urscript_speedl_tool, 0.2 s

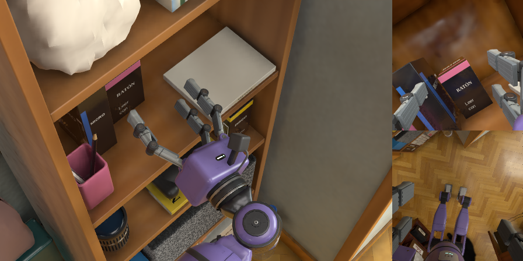R 382 673 379, 0 100 0, 100 0 -3, 128. L -53 875 537, -59 -8 80, 74 34 58, 98. Camera 1267, 0 87 49, 100 0 0

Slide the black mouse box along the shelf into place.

speedl(in_tool([0.000, 0.000, 0.000, 0.00, 0.00, 0.00]), a=5) # right
rq_move(0) # right
speedl(in_tool([-0.036, 0.049, 0.060, 0.52, -0.34, -0.49]), a=5) # left
rq_move(60) # left
